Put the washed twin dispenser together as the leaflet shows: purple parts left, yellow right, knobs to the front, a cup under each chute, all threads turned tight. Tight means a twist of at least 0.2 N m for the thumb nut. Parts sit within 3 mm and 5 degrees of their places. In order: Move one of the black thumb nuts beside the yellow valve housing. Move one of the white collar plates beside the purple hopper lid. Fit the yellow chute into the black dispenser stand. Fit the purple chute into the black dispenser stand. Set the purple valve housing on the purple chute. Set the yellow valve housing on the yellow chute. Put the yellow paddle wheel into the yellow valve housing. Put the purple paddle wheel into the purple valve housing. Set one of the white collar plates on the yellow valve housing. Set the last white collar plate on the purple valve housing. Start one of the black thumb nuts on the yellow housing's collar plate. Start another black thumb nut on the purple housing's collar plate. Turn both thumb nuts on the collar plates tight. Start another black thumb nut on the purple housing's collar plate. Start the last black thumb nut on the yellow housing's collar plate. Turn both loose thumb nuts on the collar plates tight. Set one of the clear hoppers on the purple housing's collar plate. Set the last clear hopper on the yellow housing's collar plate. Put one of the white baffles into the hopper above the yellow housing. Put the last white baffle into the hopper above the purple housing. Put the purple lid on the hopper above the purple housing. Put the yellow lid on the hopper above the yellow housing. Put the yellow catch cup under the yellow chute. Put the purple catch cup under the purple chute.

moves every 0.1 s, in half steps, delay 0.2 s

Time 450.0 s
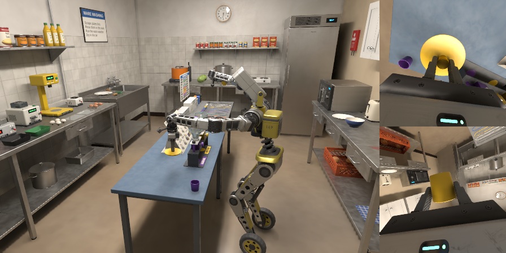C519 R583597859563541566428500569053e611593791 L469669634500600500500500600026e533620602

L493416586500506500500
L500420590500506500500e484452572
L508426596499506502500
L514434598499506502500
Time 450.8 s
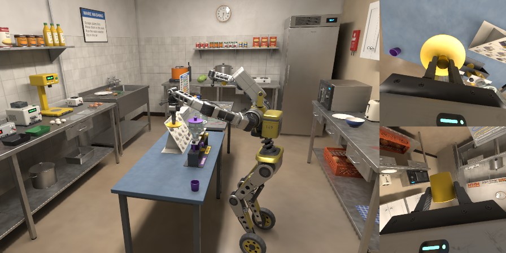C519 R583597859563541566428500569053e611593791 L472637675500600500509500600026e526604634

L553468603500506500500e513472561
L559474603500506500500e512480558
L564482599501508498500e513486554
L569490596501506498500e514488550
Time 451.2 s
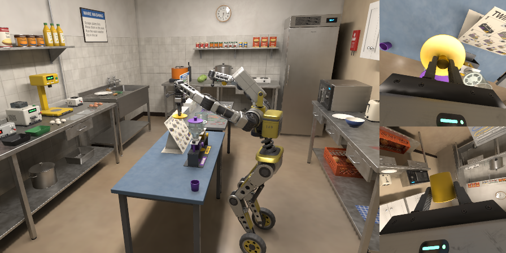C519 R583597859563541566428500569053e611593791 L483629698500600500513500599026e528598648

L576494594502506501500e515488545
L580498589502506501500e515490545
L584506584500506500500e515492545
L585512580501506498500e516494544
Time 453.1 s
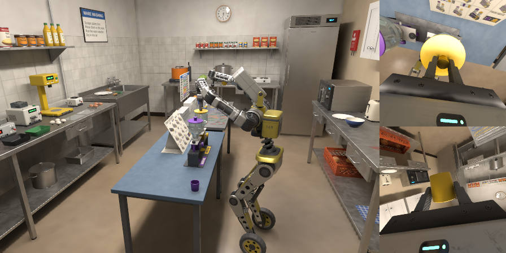C519 R583597859563541566428500569053e611593791 L521635738500600500522500598026e535597669

L500514500
hold
L500502500
hold
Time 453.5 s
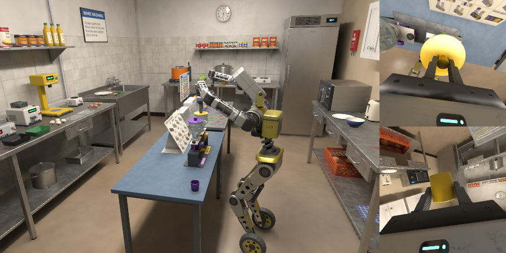C519 R583597859563541566428500569053e611593791 L520639738500600500522500598026e534598668

L500502500500502500517
hold
hold
hold
L500496500
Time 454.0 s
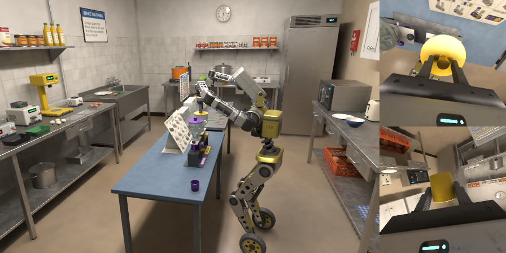C519 R583597859563541566428500569053e611593791 L520639738500600500523500597043e533598668

L500480500
L498460499500498500500e515480507
L486448492500496500500e518476504
L469448478500494500500
L442466457500488500500
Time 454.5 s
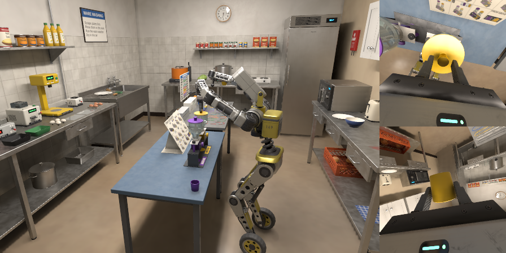C519 R583597859563541566428500569053e611593791 L520633737500600500522500598043e536595669

L422488438502484501500
L416510423500480503500e475508445
L417524414500478503500e475510435
L424534412499476504500e475516429
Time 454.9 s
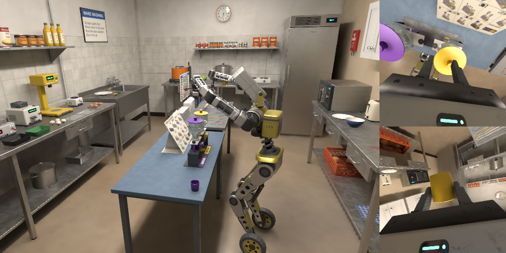C519 R583597859563541566428500569053e611593791 L506627727499600501512499599043e533595661

L431542410498474506500e477520426
L440548409499474507500e481520421
L445550408500472510536e488520419
L452552406498472512500e493522418
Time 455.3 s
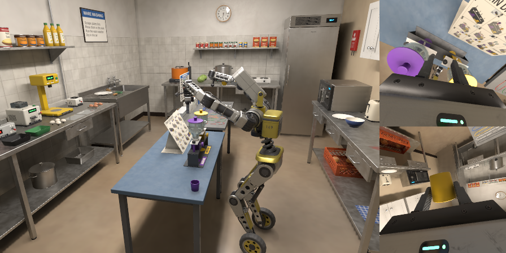C519 R583597859563541566428500569053e611593791 L490635707496600500493500600043e528599645

L461554405497470510500e499520420
L467556403496470512500
L473556402495468516500
L480558400491468518500
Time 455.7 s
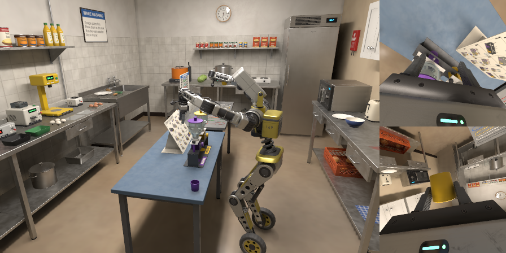C519 R583597859563541566428500569053e611593791 L481647686488599497471500596079e528604627

L485558399491468518500
L493558400489468520500
L500558398487468520500e524524437
L505558400483468522500
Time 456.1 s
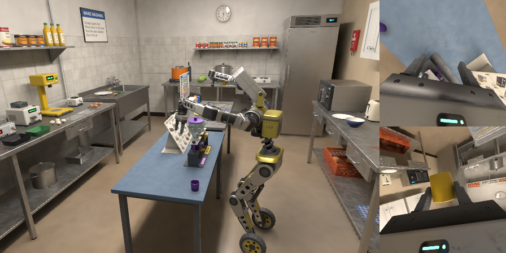C519 R583597859563541566428500569053e611593791 L477660664477596487449500586079e531611610

L511558399481466521500
L520558398478466521500e521548451
L524558399475468521500
L531556400474468520500
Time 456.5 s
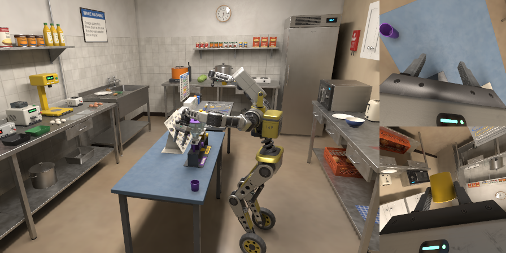C519 R583597859563541566428500569053e611593791 L478673642467589467429500571079e536619598

L535554401472468519500e522544466
L543554401469470519500
L549554403468472518500
L555552408468472515500
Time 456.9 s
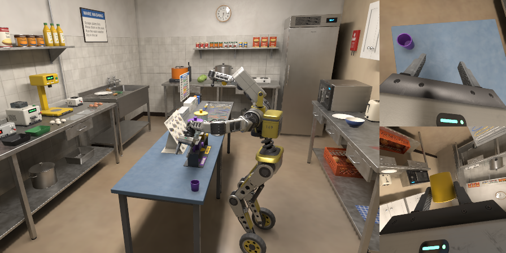C519 R583597859563541566428500569053e611593791 L486686619465574442414500551079e541628590

Re501500498 L558550411467472512500e512532489
L555546421470476509500e509530495
L551542436474480507500e504524498
L538532456481486505500
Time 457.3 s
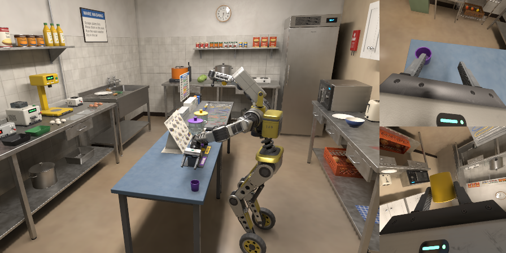C519 R583597859563541566428500569053e611593791 L498697599473553420405500533079e544635587

L524522473486490504500
L512510489
L504504498497498500500
hold
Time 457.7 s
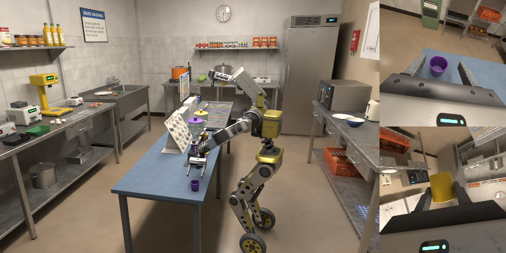C519 R583597859563541566428500569053e611593791 L505703591479541411403500523079e543637588

L500500500
hold
hold
hold
L501516496501500498500
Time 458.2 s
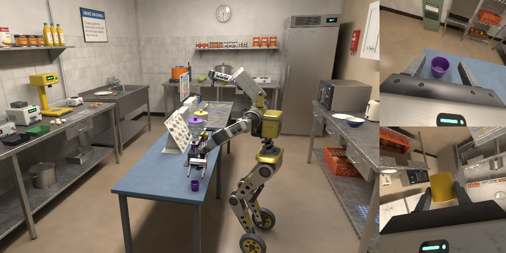C519 R583597859563541566428500569053e611593791 L505703591479540411403500523079e543637589

L500532490
L498542483
L496544482
L497540485e493516509
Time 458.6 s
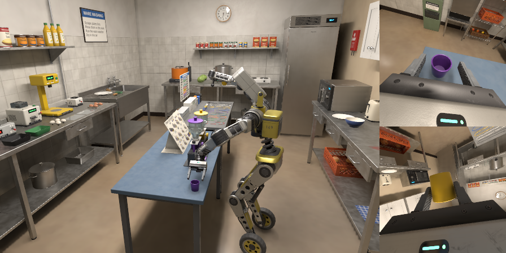C519 R583597859563541566428500569053e611593791 L505709588479541411403500523079e542639590

L497532490e498518506
L498518496e498508503
L500506497e499502502
hold
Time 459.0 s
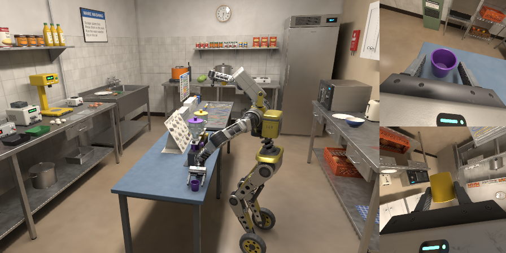C519 R583597859563541566428500569053e611593791 L505716586480541411403500523079e541641592

L500500500500500500460
L500500500500500500460
L500500500500500500460
L500500500500500500490
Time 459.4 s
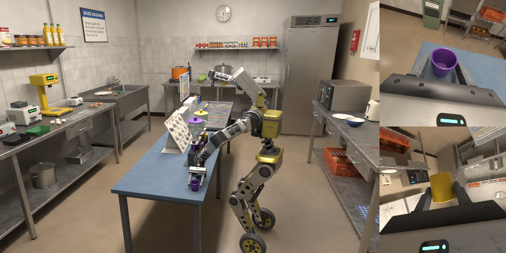C519 R583597859563541566428500569053e611593791 L505716586479541411403500523053e541642591

L500500500500500500490
L500500500500500500490
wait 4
R493504492500490500500 L500484500
R485510483500478500500 L500470503500504500500
R480524464500470500500 L503464515500512500500
R473540448499464502500 L505464529500524500500
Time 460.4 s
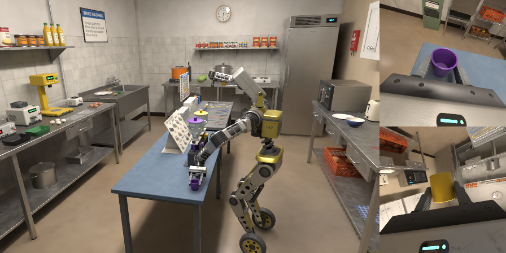C519 R581598857558540571422500563053e616590792 L505713586478541411403500524053e542640590

R470554435499462502500 L509472553500536500500
R470564425498460499500 L516484576500546500500
R469568420498460499500 L519494592500554500500
R471570418497460500500 L521500596500556500500
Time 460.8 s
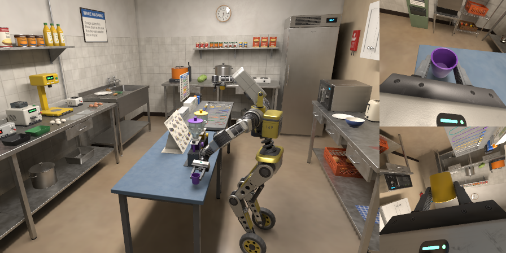C519 R575609844535540585407500538053e628588797 L507707598456541420412500548053e545639587

R473570418497460500500 L521502596500556500500e489522514
R473572418500460500500 L523504597500556500500e492530514
R472572416500460500500 L524506598500556500500e492532514
R472574416497462500500 L524506598502556501500e492532517
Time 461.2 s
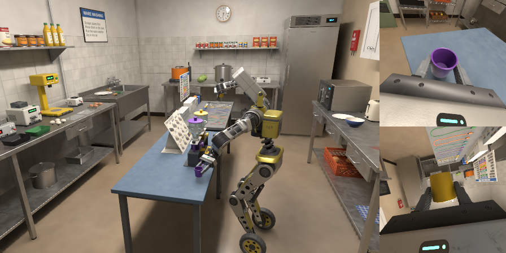C519 R568626823504540592400500504053e632590800 L512707622424541450445500583053e543644590

R473574415498462499500 L526506600502556501500e496534515
R474574413498462499500 L527506601500556500500e501536511
R476574415498462499500 L529506602500556500500e499534517
R476574415498464499500 L529506605502554501500e498532516
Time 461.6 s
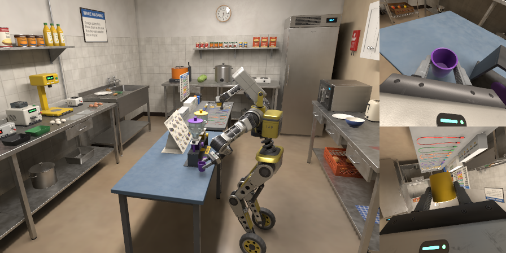C519 R564640806480540589402500479053e627593800 L517708641411541481479500598053e541652593

R476574415500464500500 L529506605502552501500e494530521
R476576412500464500500 L529508605500550500500
R478576411498466499500e424526470 L525506597500544500500
R478574411498466499500e419532464 L520506585500534500500
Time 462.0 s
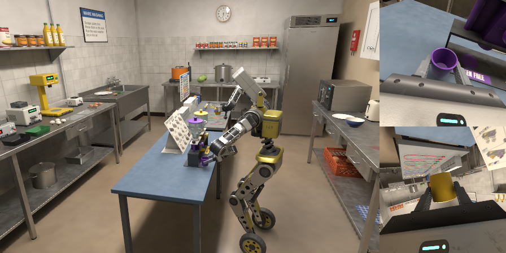C519 R558656787457540581412500453053e614597796 L524710664410541516518500598053e539658598

R478576411500466500500e417542457 L510508561500526500500
R478578411500468500500e417550450 L500508541500518500500
R477578410500468500500e423558446 L498504522501510498500
R477578413500470500500e429562441
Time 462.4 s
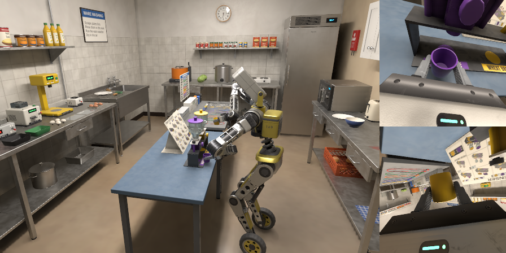C519 R554673768438540568426500432053e595606786 L526711678415541534538500593053e536661604

R477578413498472499500e438564436
R476580412498472499500e447564435
R474582413500474500500
R472582419500476500500
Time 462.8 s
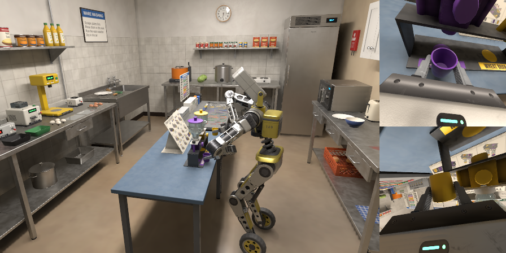C519 R548691748425541552443500418053e581620772 L526711679416541536539499592053e536660604

R469576430498478499500
R468566444498480499500
R469550465500486500500
R473532486500492500500e502530501
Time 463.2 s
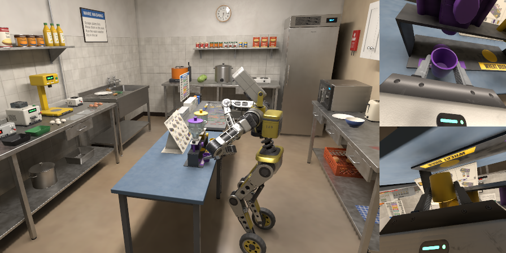C519 R542707732418541539457500410053e575634760 L526711679416541536539499592053e536660604

R484516498e505520517
R494504501500498500500e503506510
R500500500500498500500e500498503
Re500498503
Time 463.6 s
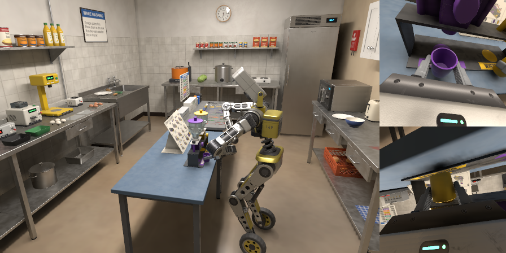C519 R538712731416541536460500408053e575638761 L526711679416541536539499592053e536660604

hold
hold
hold
R487500507 L487504507
R473502514 L472506513
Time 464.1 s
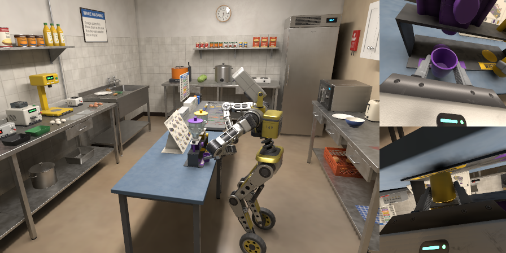C519 R538712731416541536461500408053e575638761 L526711679416541536539499592053e536660604

R461502520 L461506517
R457502519 L455504521
R454502520 L453502521
R454500520 L453500521
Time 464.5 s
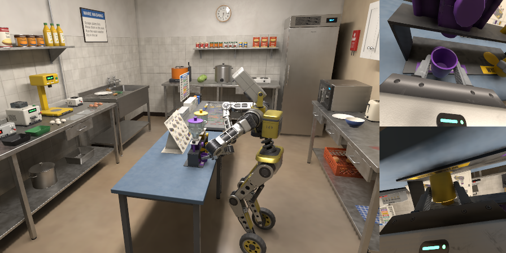C519 R532712734416541536461500408053e576637763 L520713682416541536539499592053e535659605

R457500519e500490500 L454500520
R462502516 L459502516
R476506511 L473506512
R488510506 L488510506
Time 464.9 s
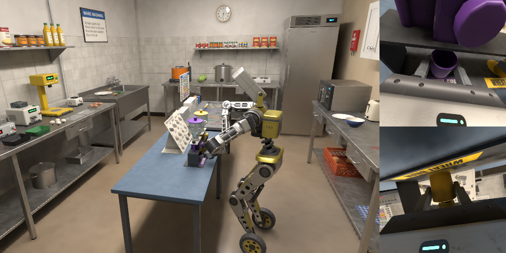C519 R521713738416541536461500408053e576635764 L508713687416541536539499592053e533657607

R497508500
L500502500
hold
R500500500
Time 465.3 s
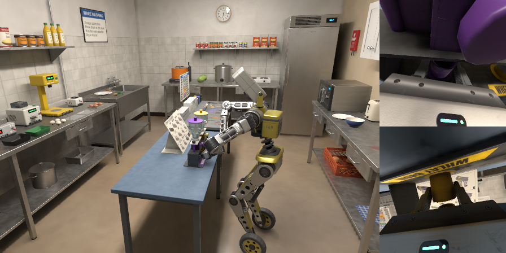C519 R519714739416541536461500408053e576636764 L507714688416541536539499592053e533657608

R500500500500500500520 L500502500500500500519
hold
hold
hold
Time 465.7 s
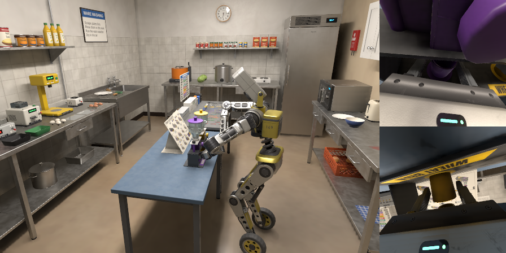C519 R519714739416541536461500408073e576636764 L507714688416541536539499592072e532658608

R503500500 L501500498
R516500492 L513500493
R535500485 L531500486
R560500473 L550500479e508506493
R577498467 L562500473e509510492
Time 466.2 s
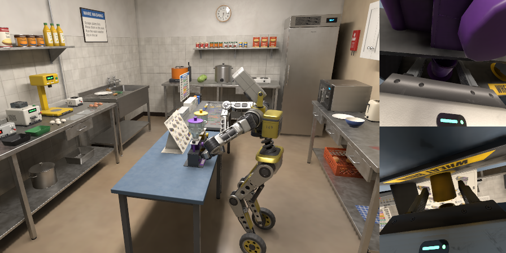C519 R522714738416541536461500408073e576637764 L509714687416541536539499592072e533658607

R577492467 L562500473
R569482471 L554498477
R556464478e496488489 L535490485
R542450482 L519484492499500502500
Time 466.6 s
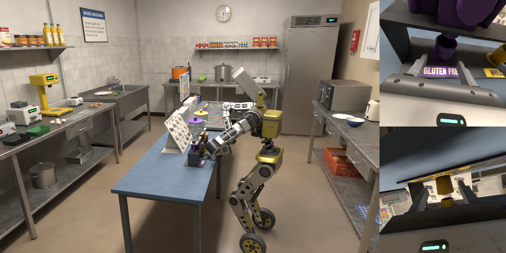C519 R538713731416541536461500408073e576639762 L522714681416541536539499592072e536661605

R528456487 L511480496
R520474491 L508478496
R511488496 L504484498
hold
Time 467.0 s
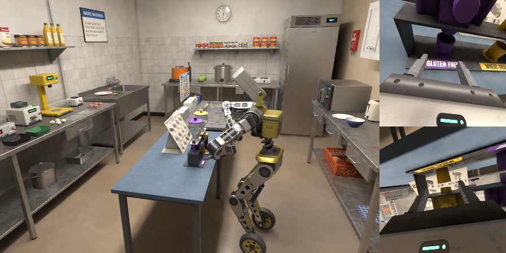C519 R546704727416541536461500408073e575636761 L526711680416541536539500592072e536660604

L500500500
hold
hold
hold
hold
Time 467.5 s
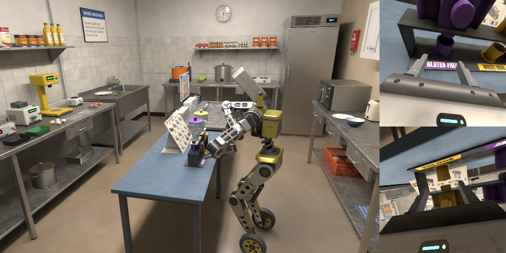C519 R547703727416541536461500408073e575635761 L527709679416541536539500592072e537660604

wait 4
R500498500
hold
R500500500
hold
hold
hold
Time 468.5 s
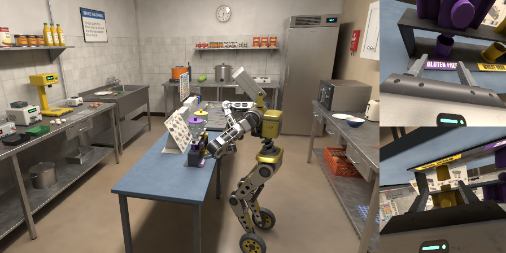C519 R547703727416541536461500408073e575635761 L527709679416541536539500592072e536660604

hold
hold
hold
hold
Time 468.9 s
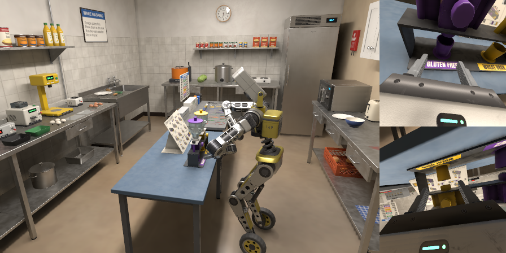C519 R547703727416541536461500408073e575635761 L527709679416541536539500592072e536660604

done
